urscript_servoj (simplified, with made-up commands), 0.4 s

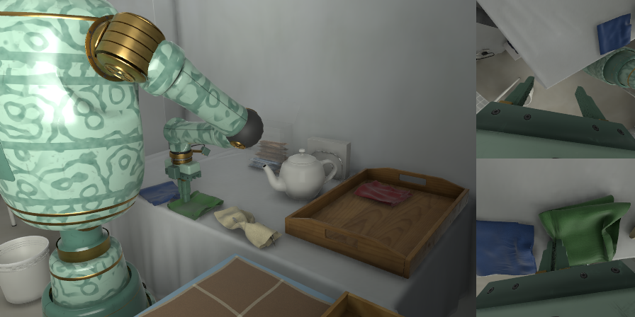R joints 58 14 -96 99 81 -98 116, 327 -1 19, 0 1 -100, 7 -100 -1, 5. L joints -11 123 1 122 129 -68 6, 369 392 284, 1 0 -100, -71 -71 0, 81. Torso joints 347. Base. Camera -332 -884 495, 68 66 -31, 69 -72 -5
right: servoj([1.0151, 0.2358, -1.6689, 1.7204, 1.4072, -1.7190, 2.0229])
right: rq_move(244)
left: servoj([-0.1862, 2.1545, 0.0165, 2.1312, 2.2508, -1.1925, 0.0970])
left: rq_move(66)
set_torso([0.347])
set_base([0.000, 0.000, 0.0000])

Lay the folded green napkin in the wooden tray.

right: servoj([1.0503, 0.2028, -1.6872, 1.7104, 1.4782, -1.7958, 2.0810])
right: rq_move(239)
